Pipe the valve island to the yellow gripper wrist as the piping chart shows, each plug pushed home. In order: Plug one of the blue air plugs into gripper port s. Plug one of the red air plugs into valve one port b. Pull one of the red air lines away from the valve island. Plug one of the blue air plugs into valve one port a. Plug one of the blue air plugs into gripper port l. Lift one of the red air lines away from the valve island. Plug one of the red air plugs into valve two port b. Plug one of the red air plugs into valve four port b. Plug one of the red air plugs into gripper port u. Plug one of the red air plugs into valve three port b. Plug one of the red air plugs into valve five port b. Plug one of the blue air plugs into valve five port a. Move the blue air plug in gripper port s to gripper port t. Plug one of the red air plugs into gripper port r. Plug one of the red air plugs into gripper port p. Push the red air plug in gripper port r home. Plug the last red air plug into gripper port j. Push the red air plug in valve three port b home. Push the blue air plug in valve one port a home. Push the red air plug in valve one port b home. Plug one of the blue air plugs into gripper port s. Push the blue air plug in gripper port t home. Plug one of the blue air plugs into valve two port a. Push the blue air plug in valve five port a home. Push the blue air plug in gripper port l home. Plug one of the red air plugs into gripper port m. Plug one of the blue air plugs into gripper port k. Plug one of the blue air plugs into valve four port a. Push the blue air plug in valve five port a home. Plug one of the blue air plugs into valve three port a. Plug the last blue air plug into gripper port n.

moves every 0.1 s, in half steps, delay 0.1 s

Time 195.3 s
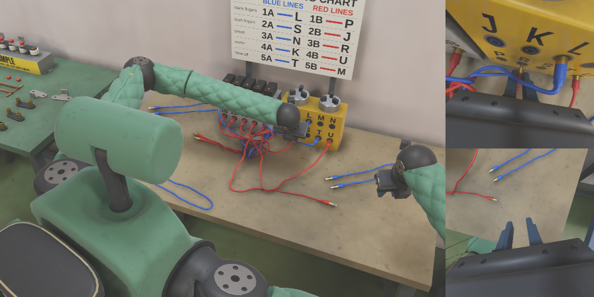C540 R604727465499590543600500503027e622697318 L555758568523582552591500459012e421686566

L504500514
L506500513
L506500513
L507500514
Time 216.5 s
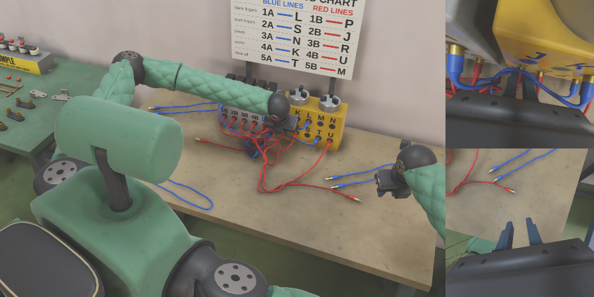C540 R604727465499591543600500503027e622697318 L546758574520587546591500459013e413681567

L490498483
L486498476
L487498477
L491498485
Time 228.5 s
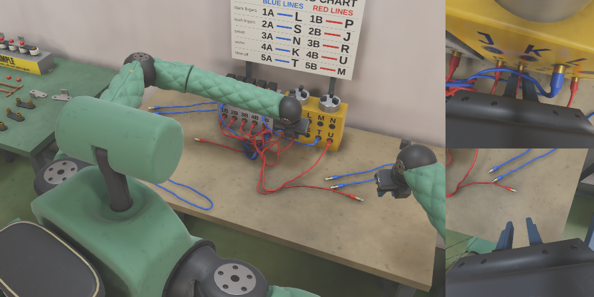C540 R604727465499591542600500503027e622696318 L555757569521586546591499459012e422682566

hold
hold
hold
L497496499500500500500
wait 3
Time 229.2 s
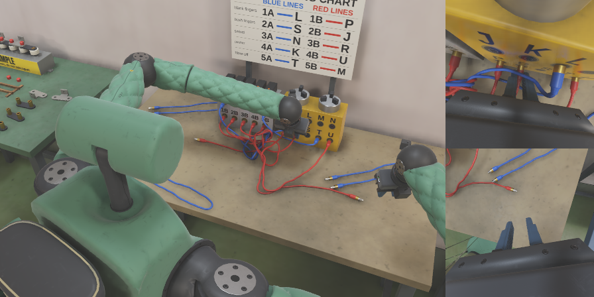C540 R604727465499590543600500503027e622696318 L555757569521586546591500459012e422682566

L497496499500500500515
hold
hold
hold
L500494500
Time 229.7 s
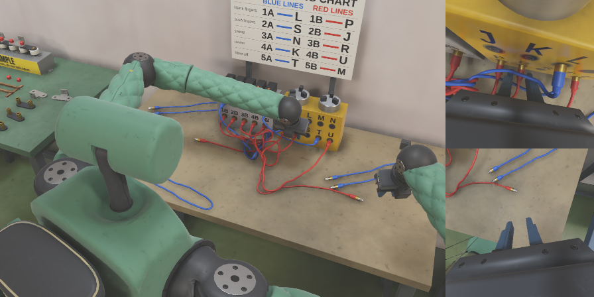C540 R604727465499590543600500503027e622696318 L555757569521586546591500459026e421682566

L497478493
L492456484
L486426469e497470499
L478406453501498497508e495458498
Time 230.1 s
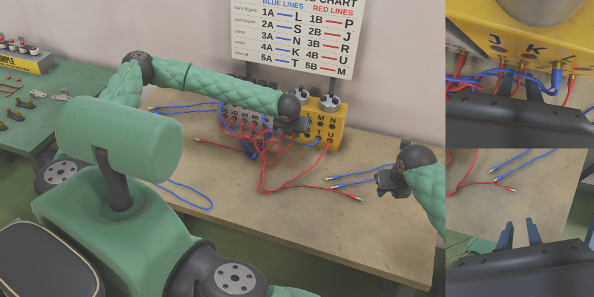C540 R604727465498591542600500503027e622696318 L553751566520586546592500460026e419679566

L464402457501490497500e490456498
L445424477500476500500
L417446506500458500500
L390468525498442501500e460492504
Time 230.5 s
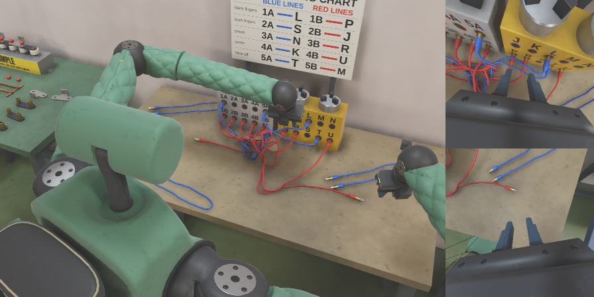C540 R604727464499590543600500503027e622696317 L543735561514586550597499475034e413671567

L377478536498434501500e449492504
L374484533498432501500e451500503
L374490528500432500500e446508503
L375494526501432502500e448510502
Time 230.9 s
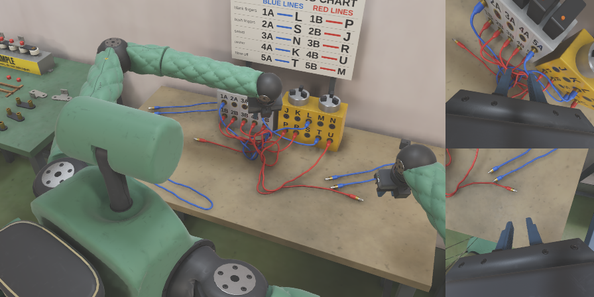C540 R604727465499591543600500503027e622696318 L515732568487586549596498528034e400670567

L378498527499430503500e449496500
L376500527498430501500e444462493
L375508526500430500500e440458491
L377518525500432500500e442470490
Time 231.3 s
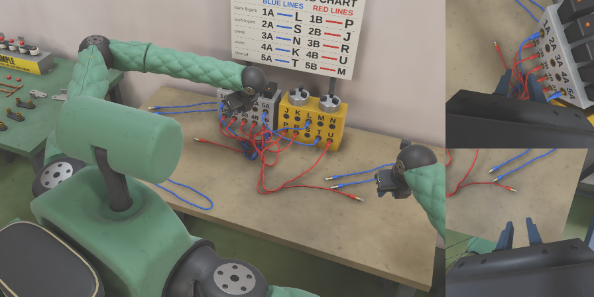C540 R604727465499590543600500503027e622696318 L493732573468586539576499565034e386664566

L387532522498436501500e447486492
L397546520498442501500e451506494
L425568513498458501500e470532501
L455586508500474500500e496544506
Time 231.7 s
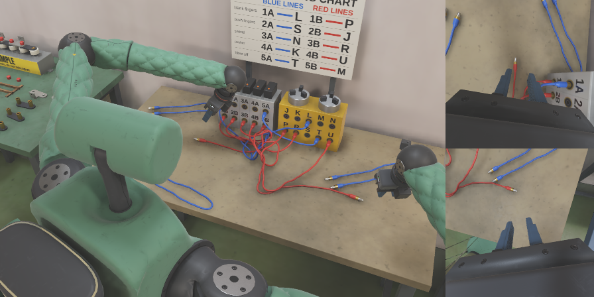C540 R604727465499590543600500503027e622696318 L473742577456587523544499590034e374665564

L479586503
L494568501
L499538498500500500500
L496516497
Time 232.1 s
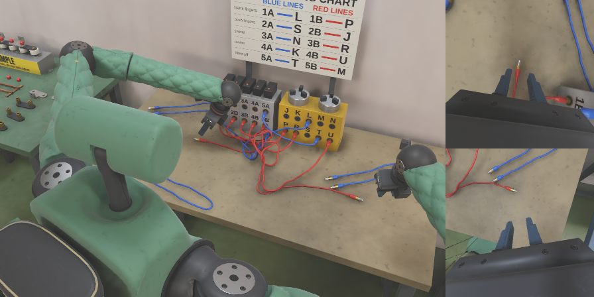C540 R604727465499591542600500503027e622696318 L470758577454586520539500592034e374672565

hold
hold
hold
hold
hold
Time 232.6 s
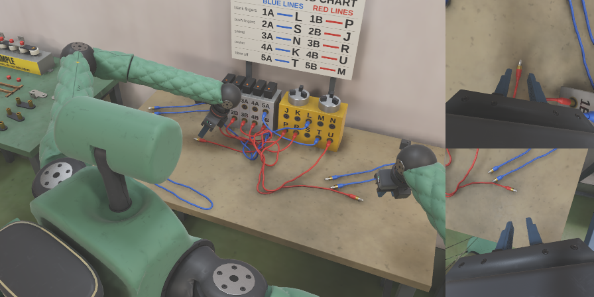C540 R604727465499591543600500503027e622696318 L470758577454586520539499592034e374672565

hold
L498498501
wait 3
L492514502499494498500
L486528507498490496500
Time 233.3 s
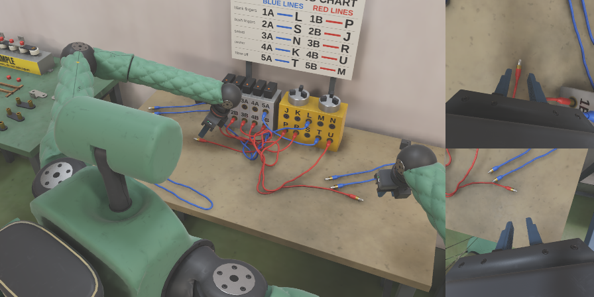C540 R604727465499590543600500503027e622696318 L470759578454587519538499592034e374672566

L486530507498492496500
L493522503e512510503
L496516500
L497514499
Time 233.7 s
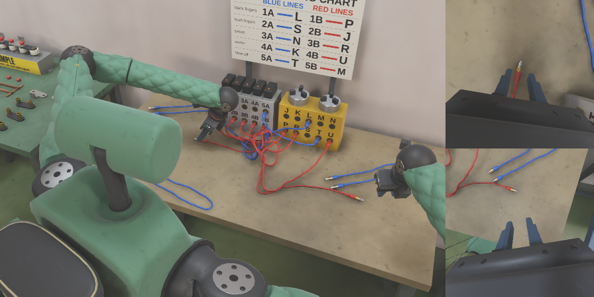C540 R604727465499591542600500503027e622696318 L468764579455587517535499594034e373675566

L497516499
L497514499
L496510500
L496506500
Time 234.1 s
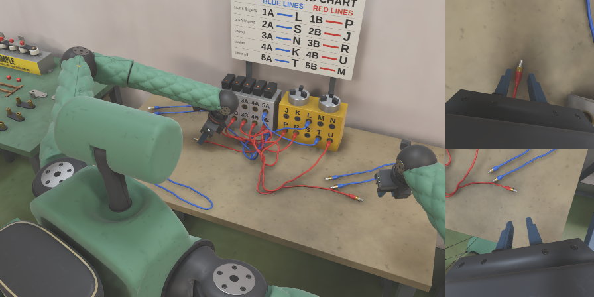C540 R604727465499591542600500503027e622696318 L468767579455588517535499594034e373676566

hold
hold
L497498499500498500466
hold
hold
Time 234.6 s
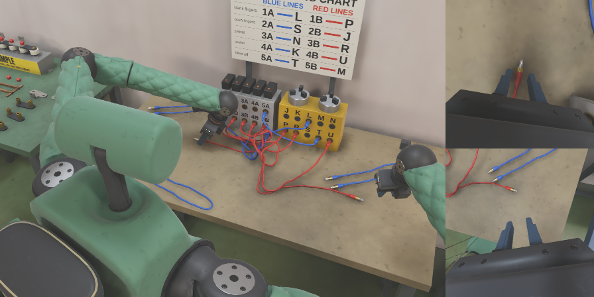C540 R604727465499591543600500503027e622696318 L468768579455588517534499594031e373676566

hold
hold
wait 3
L497470499
L499442498500502500500e504476498
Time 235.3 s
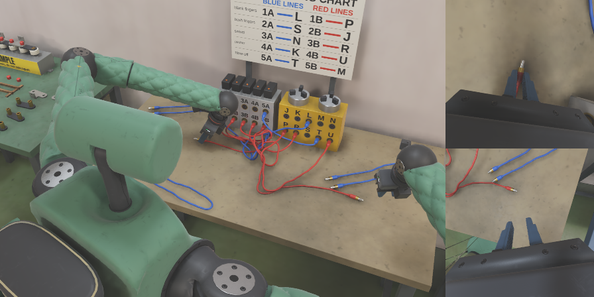C540 R604727465499591543600500503027e622696318 L468768579455587517534499594013e373676566

L509422491500510500500
L520422482500522500500
L537434470501542502500
L549454459501556502500e541472503
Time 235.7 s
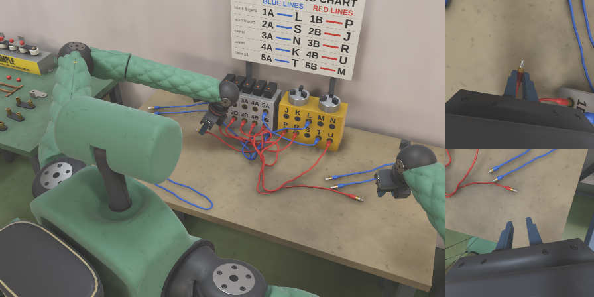C540 R604727465499590543600500503027e622696318 L471753576457588522545499589013e373669565

L557462453501562502500e546472503
L557466453501562502500e543476502
L559468452501564502500e543480502
L564468452502564499500e540478501
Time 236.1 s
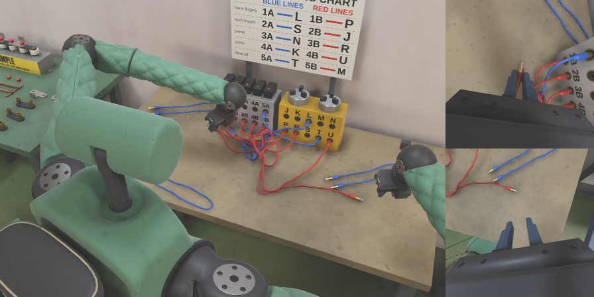C540 R604727465499591542600500503027e622696318 L483745567469586540579500561013e381663565

L568472457502562499500e540480501
L575476462500562500500e543486502
L582480468500564500500e545488501
L588482472499562498500e545492501
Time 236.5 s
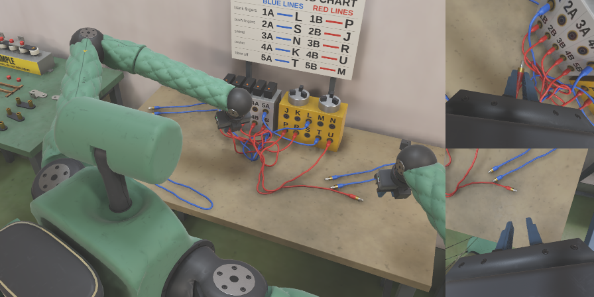C540 R604727465499590543600500503027e622696318 L499740558490586550598500519013e389658565

L594486474499564498500e545496501
L597484476499562498500e549500501
L590478484499554498500e542494500
L577470495499542498500
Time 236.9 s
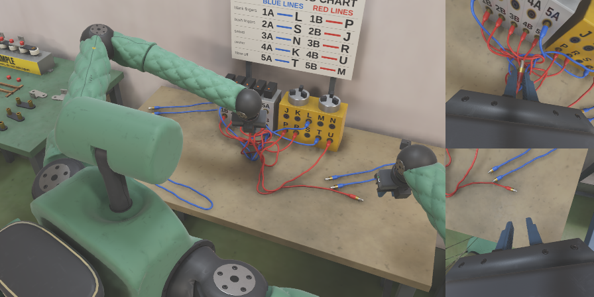C540 R604727465499591543600500503027e622696318 L519737553513586550597500475013e397656565

L566464513499526498500
L558466530
L556486540e550504499
L551512538e557516500
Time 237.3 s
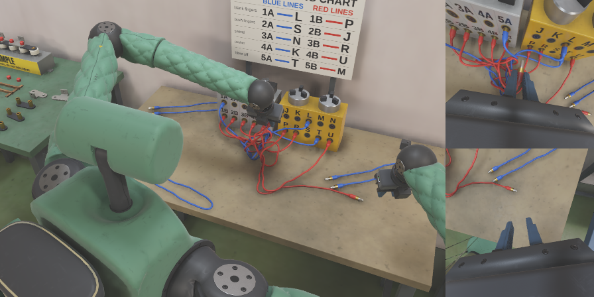C540 R604727465499591543600500503027e622696318 L534731557521586547591500460013e404655564

L538532529e547524502
L525538519e535528504
L509526509
L501510502
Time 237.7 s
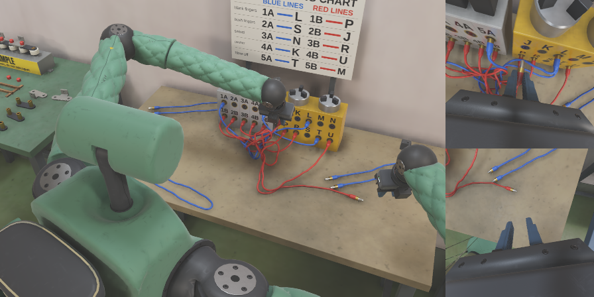C540 R604727465499591542600500503027e622696318 L541738563521586547592500460013e410658565

hold
hold
hold
hold
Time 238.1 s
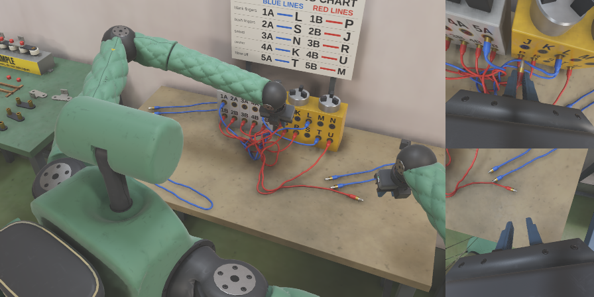C540 R604727465499590543600500503027e622696318 L541739563521586547592500460013e410659565

L502502510
L507506519
L509508524
L508506523500500500500
